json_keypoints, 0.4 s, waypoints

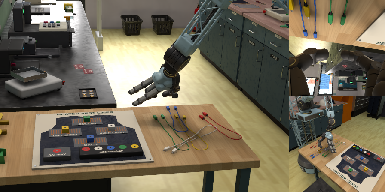R 706 -275 966, 10 -58 -81, 98 18 -1, 25, tips 0 -30 158, 30 123 158, 0 18 160, -30 123 158. Base. Camera 1180 1562 1701, -20 -91 -36, -98 20 4
{"arm": {"points": [694.3, -205.7, 1063.1, 684.0, -279.2, 966.2, 727.9, -271.3, 965.8], "thumb": [0.0, -29.6, 157.6], "index": [30.3, 123.1, 158.5], "middle": [0.0, 18.4, 160.4], "ring": [-30.3, 123.1, 158.5]}, "base": [0.0, 0.0, 0.000]}

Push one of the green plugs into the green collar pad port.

{"arm": {"points": [701.4, -203.2, 1023.1, 701.4, -271.5, 922.6, 737.7, -266.0, 925.7], "thumb": [0.0, -21.5, 158.3], "index": [30.3, 124.9, 157.1], "middle": [0.0, 18.2, 160.4], "ring": [-30.3, 124.9, 157.1]}}
